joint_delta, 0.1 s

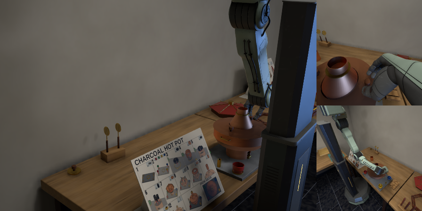R joints 91 26 70 42 -103 -59, 216 -479 209, 10 40 -91, 96 -29 -2, 40, tips 20 29 149, 27 87 150, 6 87 149, -16 87 145. Torso joints 794. Base. Camera -448 1199 872, 57 -75 -34, -79 -61 2

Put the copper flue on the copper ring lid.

R500501536507472527499t500499500i501498500m499498500r500499500 B500500500
